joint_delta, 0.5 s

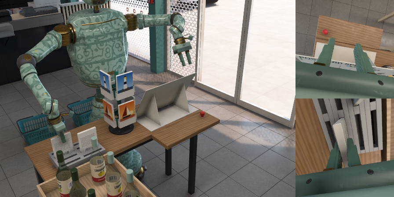R joints 73 64 -105 72 -96 63 -105, 428 -470 886, 0 14 -99, 100 2 0, 11. L joints 94 64 -90 111 -135 85 25, 518 320 1140, 47 0 -88, 0 -100 0, 40. Torso joints 440. Base. Camera 1745 -848 1772, -73 51 -46, 59 81 -3

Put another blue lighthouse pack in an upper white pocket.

R525518499529483524507496 L500501500501500500500500 B500500500
